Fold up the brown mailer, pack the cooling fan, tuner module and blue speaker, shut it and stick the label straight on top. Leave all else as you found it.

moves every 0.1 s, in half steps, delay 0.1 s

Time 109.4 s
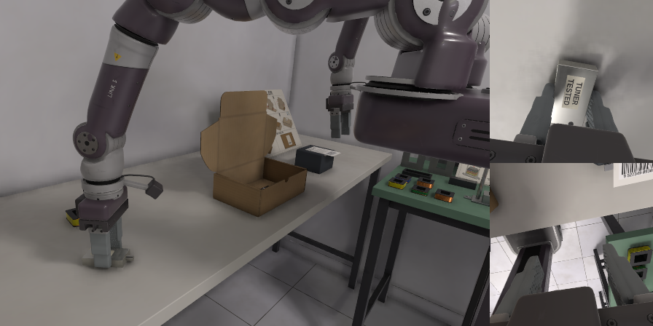C518 R584556503513599490562500578072e588435484 L443597377500600500501500600039e477479371

L525394525500508500500
L540402540499512497500
L549412550499514497500
L553426555501514498500
L563448564501516498500
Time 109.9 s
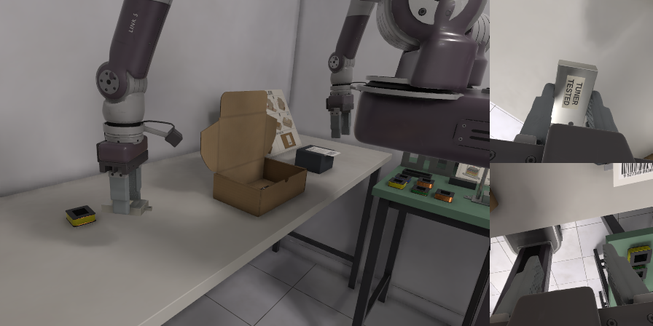C518 R584556503513599490562500578072e588435484 L451572386500600500510500600039e483455377

L571470571501516498500
L575486577501514498500
L577494582501514498500
L579496583500516500500
L581496584500516500500
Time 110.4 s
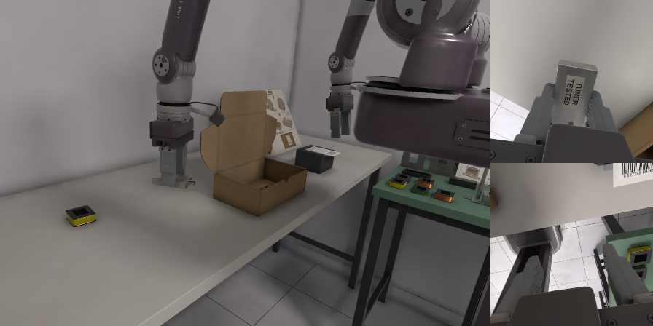C518 R584556503513599490562500578072e588435484 L469567406500600499523501597039e493445391

L581496584503514499500
L579498583503514499500
L577500584501516498500
L574500585501516498500
L571502588503514499500
